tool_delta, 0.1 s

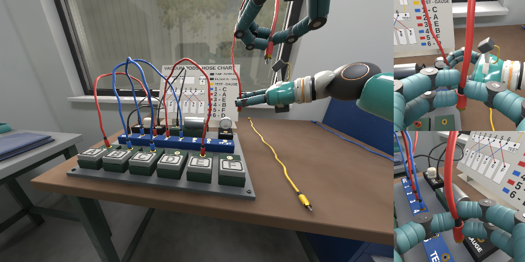R 128 78 417, -75 28 60, 62 -1 78, 2, tips 0 -12 129, 12 4 130, -12 9 130. L 129 -54 283, 23 52 82, 95 4 -29, 3, tips 0 12 130, 12 -6 132, -12 -8 130. Base. Head 0 23. Camera 250, 0 39 92, 100 0 0

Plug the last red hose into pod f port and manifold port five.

R504467543509499502498t500510494i500491495m500492496 L462464505508505495497t500489493i500510493m500508495
